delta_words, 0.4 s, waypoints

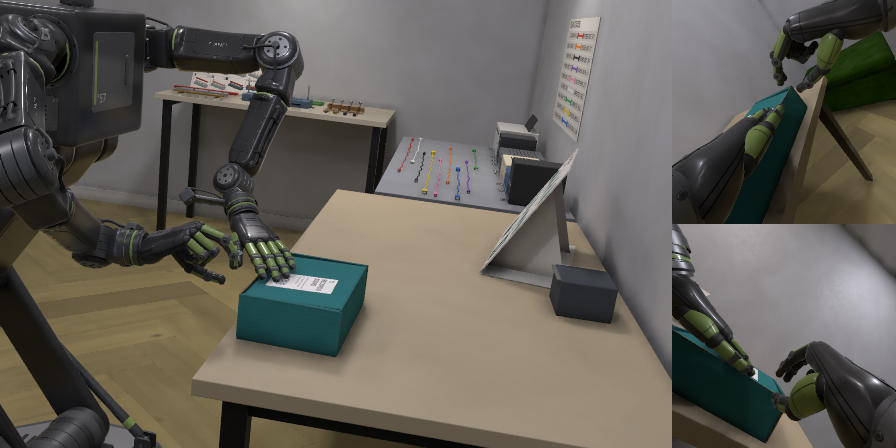R -140 431 1243, 84 54 -7, 53 -84 -7, 22, tips 15 28 124, 23 65 126, 7 66 126, -10 41 66, -21 39 59. L -108 498 1361, 13 96 -26, -44 29 85, 29, tips 56 -104 74, 27 -143 97, 5 -153 102, -17 -145 98, -40 -123 85. Base. Camera 1293, 3 26 97, 99 -11 0

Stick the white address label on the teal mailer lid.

R down 1 tipaway 0 close 1t500500500i500501500r500500500l500500500 L right 25 down 5 near 18 tipaway 1 tipleft 1 close 2t500500500i500501501m501504504r500500499l500500500 B500500500
